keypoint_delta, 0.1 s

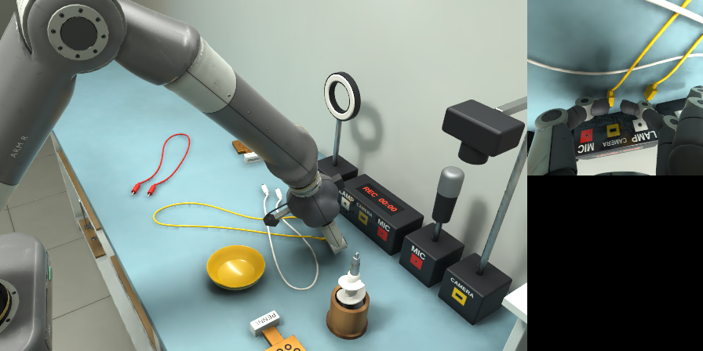R 139 668 752, 35 89 28, -33 -16 93, 16, tips 0 -21 158, 30 122 159, 0 18 160, -30 124 157. Base. Camera 689, 0 57 82, 100 0 0

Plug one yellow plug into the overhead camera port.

R499499505502501496499500504t500499501i500503498m500500500r500500500 B500500500
